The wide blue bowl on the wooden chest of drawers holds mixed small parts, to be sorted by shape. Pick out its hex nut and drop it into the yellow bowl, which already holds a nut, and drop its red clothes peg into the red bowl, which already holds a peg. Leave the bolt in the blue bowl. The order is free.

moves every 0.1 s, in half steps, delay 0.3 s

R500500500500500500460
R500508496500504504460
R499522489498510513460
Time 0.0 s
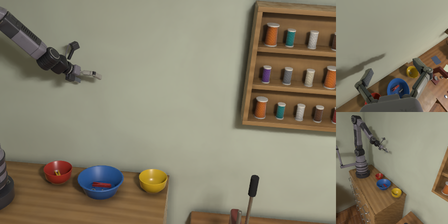C526 R437657636558557558581465454092

R499536482495514521460
R499544478496518525460
R500548475497522527460
R500552475495524528464
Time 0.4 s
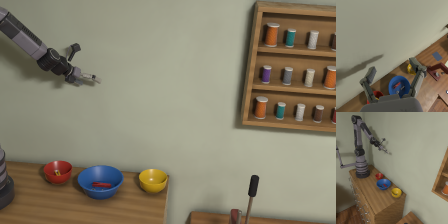C526 R437661634556563554581471450072

R500552475494526526500
R499554473493526524500
R499556473492526523500
R499558473489528522500
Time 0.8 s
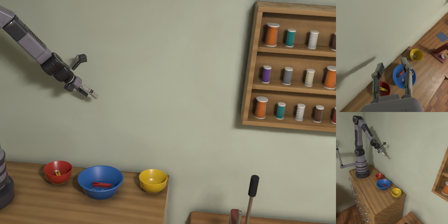C526 R437672629550575542576485437035

R499560473488530520500
R501564472489530517500
R500568470491530516500
R499570469490532515500
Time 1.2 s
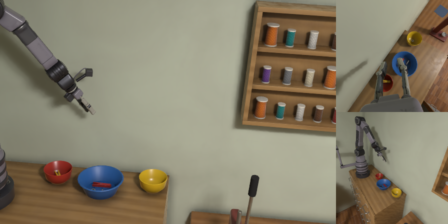C526 R436684623544586526564491423027

R501564472490528510500
R502552478492522507500
R502546483495518503500
R500544484496516502500
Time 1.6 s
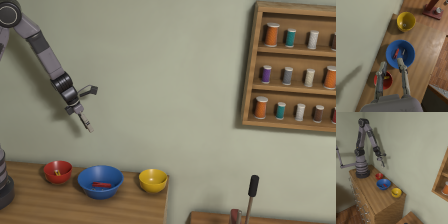C526 R437698617539592510547490412027

R501554481496518502500
R504574475496524502500
R505592472499528503500
R506600474503528501500
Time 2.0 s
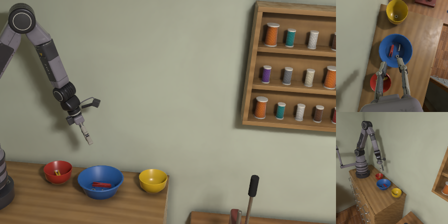C526 R437709613536593501535487407027

R507590480504522500500
R507572487506514499500
R506548494506508499500
R504522498
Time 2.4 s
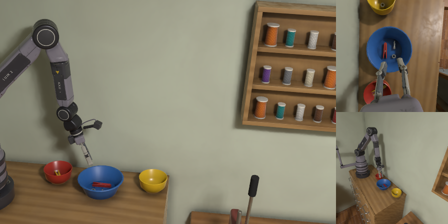C526 R438729607535594495517488402027

R502506499
hold
hold
R503530496498506501500
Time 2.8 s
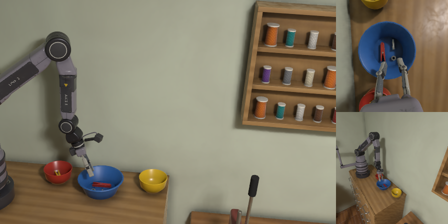C526 R439735607535594496514491401027

R504560495497510504500
R506570494499508503500
R507564496500506500500
R506548499
R504530500
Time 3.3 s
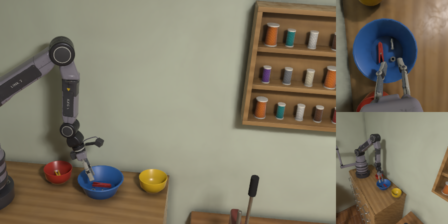C526 R439743606533594493510490401027

R502514499
hold
R500500500
R500500500500500500473
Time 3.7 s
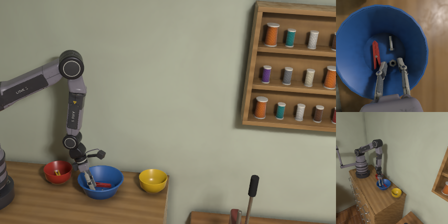C526 R440752605533594493508490401027

hold
R500502500
hold
hold
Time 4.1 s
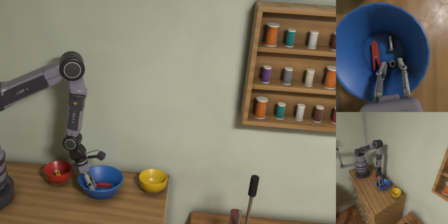C526 R440753605533594493508490401024

hold
hold
hold
R500474500
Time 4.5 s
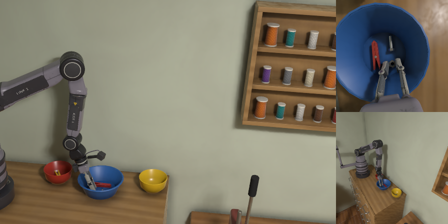C526 R440753605534594493508490401017

R504444503499500498500
R530430509501502490500
R562432514501506481500
R586448515503508476500
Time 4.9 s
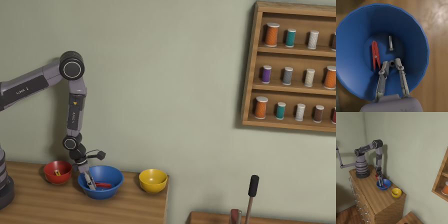C526 R440749605534594493508490401016

R600462516503508473500
R603474517505508472500
R605480517505508472500
R608486518505508472500
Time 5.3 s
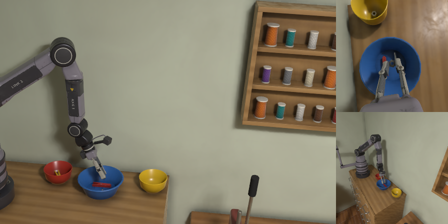C526 R455737608546588493502491400016

R607492516505508472500
R607498516505508472500
R600502516503508473500
R580510513504506477500
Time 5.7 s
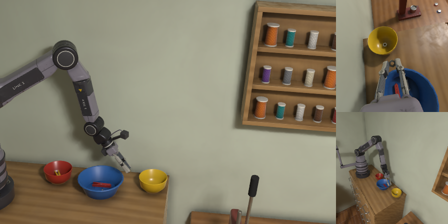C526 R477733612562578492495495400016

R555516509505504484500
R528514505502502492500
hold
hold
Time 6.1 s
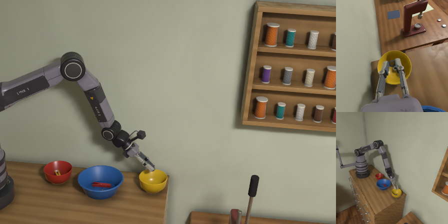C526 R496734615574566491489499401016

hold
R499520498
R501540497
R501554497
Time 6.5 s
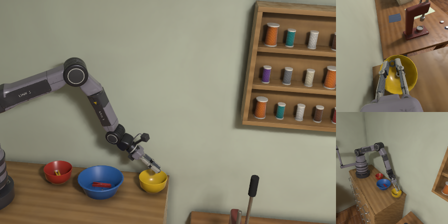C526 R498736616576564491488500401016

R502558499
R500552500
R500536500500500500511
R500520500
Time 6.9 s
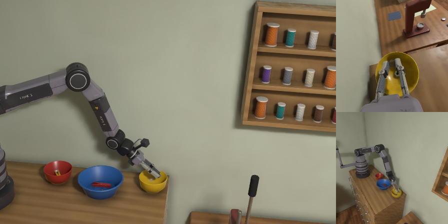C526 R498745615576565491488500401016

hold
hold
hold
hold
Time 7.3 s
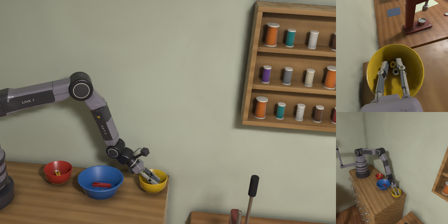C526 R498751615576565491488500401027

R487474501
R469450501500498504500
R442442502498498513500
R417448502495498521500
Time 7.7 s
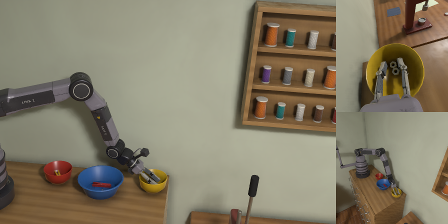C526 R498751615576565491488500401027

R401460502494496526500
R395472501495494528500
R391480501493494529500
R388484500494494531500
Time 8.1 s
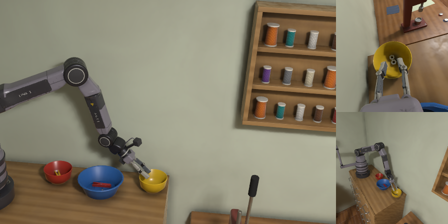C526 R484739616569572491490497401027

R391490501496494530500
R395496501497494527500
R414508502495494521500
R440514499497494515500
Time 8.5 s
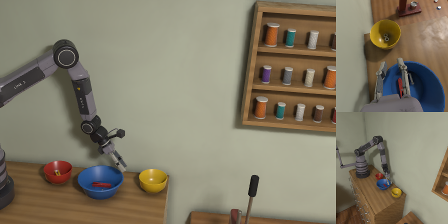C526 R462734616553584490496491400027

R468510499499498510500
hold
hold
hold
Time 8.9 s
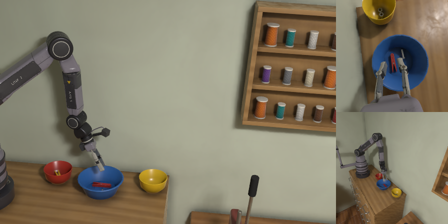C526 R445736615542590490502488401027

R502514499498492496500
R504530498496486493500
R506550499498484492500
R511560499502484492500
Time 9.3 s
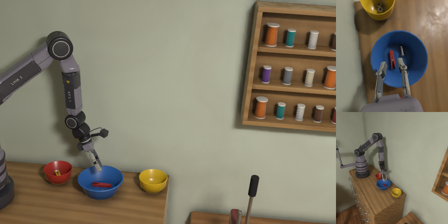C526 R445736616541591490502488401027

R511556499503488494500
R509544500
R506530499
R504518500
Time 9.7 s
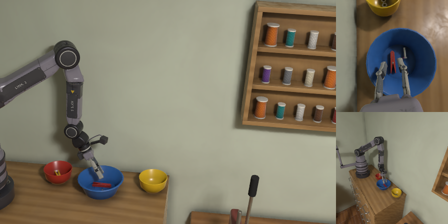C526 R446747615547588495513487402027

R503510501
R500504500
hold
R500500500500500500473
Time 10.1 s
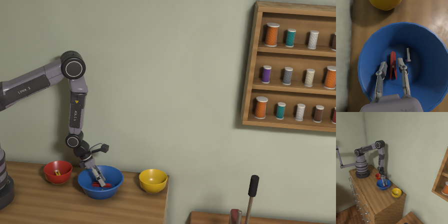C526 R448752615548588496514488402027

R500500500
hold
hold
hold
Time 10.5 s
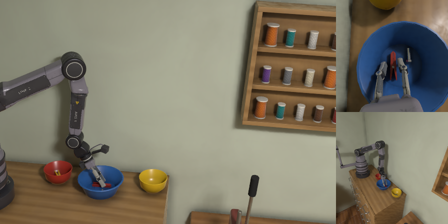C526 R448753615548588496514488402024

hold
hold
hold
R493474499500498500500
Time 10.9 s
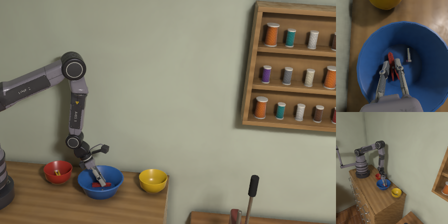C526 R448753615548588496514488402013

R485446501498494501500
R472432504499484503500
R464432506501474506500
R460446506502468508500
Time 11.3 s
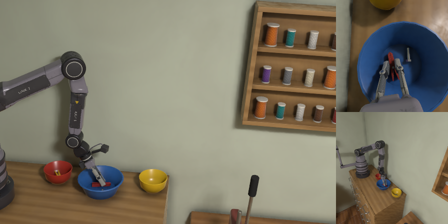C526 R447749615548588496515487402013

R462464505501464506500
R462476505503464505500
R464484506503464505500
R463486507504464507500
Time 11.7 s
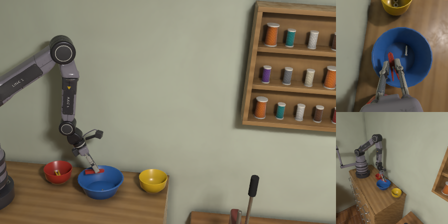C526 R439736616544590505534489407013

R463488507506464506500
R464490506506464506500
R464494506506464506500
R463494507507464505500
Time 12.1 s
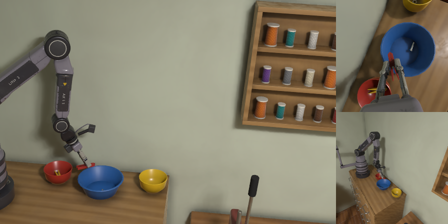C526 R431732617537591519558493419013

R463496507509464504500
R463498507509464504500
R464498506509464504500
R464500506509466504500
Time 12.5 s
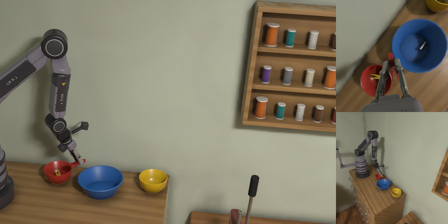C526 R424731618527591532577499437013

R463502504509466504500
R463504504509464504500
R464504506512464505500
R464508506512466505500
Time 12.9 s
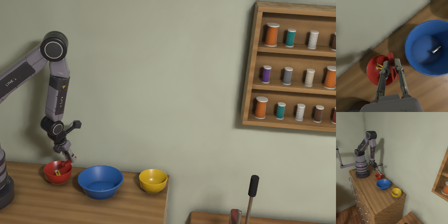C526 R416731620514589543591505459013

R469512506511468503500
R475518505510474501500
R481520503507482501500
R489514501504490500500
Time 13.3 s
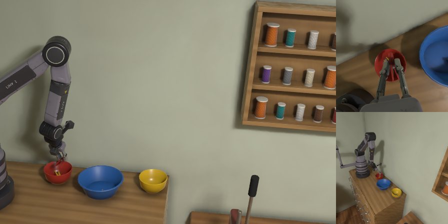C526 R408732620499585552598510484013

hold
hold
hold
R505520502498500501500
